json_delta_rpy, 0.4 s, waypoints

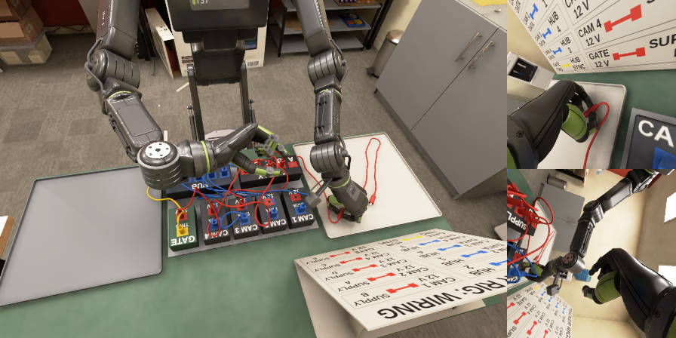R 589 51 242, 43 85 -31, -83 51 22, 13, tips 15 27 124, 15 67 125, 6 43 74, -10 41 66, -22 39 59. L 636 255 2, -6 7 -100, -71 -71 0, 1, tips 18 -33 107, 19 -56 109, 7 -44 66, -10 -41 58, -21 -40 53. Base. Camera 849 -76 625, -54 15 -82, 20 98 5

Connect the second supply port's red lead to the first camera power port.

{"right": {"position": {"x": -0.1, "y": 0.1, "z": 0.1}, "rotation": {"roll": -0.1, "pitch": 0.0, "yaw": 0.0}, "thumb": {"thumb_x": 0.2, "thumb_y": 0.1, "thumb_z": 0.0}, "index": {"index_x": -0.3, "index_y": -0.3, "index_z": -0.1}, "middle": {"middle_x": -0.1, "middle_y": 0.0, "middle_z": 0.1}, "ring": {"ring_x": 0.0, "ring_y": 0.0, "ring_z": -0.1}, "little": {"little_x": 0.2, "little_y": 0.0, "little_z": 0.0}}, "left": {"position": {"x": -0.2, "y": 2.0, "z": 8.6}, "rotation": {"roll": 0.0, "pitch": 0.1, "yaw": -11.1}, "grip": 0.00, "thumb": {"thumb_x": 0.3, "thumb_y": -2.7, "thumb_z": -2.0}, "index": {"index_x": 1.0, "index_y": 6.3, "index_z": -3.4}, "middle": {"middle_x": 0.0, "middle_y": -0.5, "middle_z": -2.7}, "ring": {"ring_x": 0.0, "ring_y": -0.9, "ring_z": -1.4}, "little": {"little_x": 0.1, "little_y": -0.7, "little_z": -1.6}}, "base": {"forward": 0.1, "left": 0.2, "turn_left": 0.0}}
